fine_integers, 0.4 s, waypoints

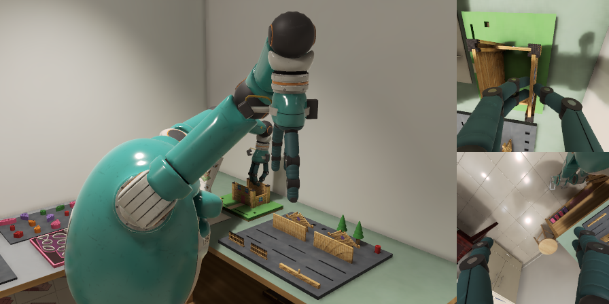R 307 -437 525, 0 0 -100, 0 100 0, 126, tips 0 -75 146, 12 74 147, -12 74 147. L 348 714 94, -9 -8 -99, 76 64 -12, 3, tips 0 8 146, 12 -11 147, -12 -11 147. Base. Camera 200 -1184 789, 1 96 -28, 100 -1 0
30662,-43680,52493,12,31381,16,12610,0,-7489,14559,1151,7362,14674,-1152,7362,14674,34804,71400,9361,-12971,-27986,1696,260,0,847,14587,1151,-1098,14713,-1152,-1150,14673,0,0,0

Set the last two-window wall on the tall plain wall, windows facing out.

30675,-43664,52494,11,31383,14,12610,0,-7487,14559,1152,7360,14675,-1151,7360,14675,34797,71411,9316,-12969,-27987,1701,2749,0,2441,14552,1151,-2372,14671,-1151,-2424,14629,9,-1,-2
